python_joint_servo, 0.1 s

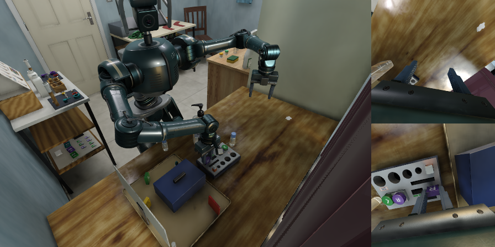R joints 84 24 -101 94 -97 77 77, 452 -70 57, 0 -1 -100, -10 -99 1, 29. L joints 102 56 -94 97 -83 95 159, 476 297 233, 0 0 -100, 88 47 0, 78. Torso joints 347. Base. Camera 799 -509 744, -56 52 -65, 71 71 -5
right.servo_j([1.465, 0.417, -1.771, 1.633, -1.686, 1.347, 1.342])
right.gripper.move(0.029)
left.servo_j([1.780, 0.982, -1.635, 1.686, -1.445, 1.663, 2.771])
left.gripper.move(0.078)
torso.move(0.347)
base.move(0.000, 0.000, 0.000)

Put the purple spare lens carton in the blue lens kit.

right.servo_j([1.464, 0.417, -1.772, 1.634, -1.687, 1.346, 1.343])
right.gripper.move(0.028)
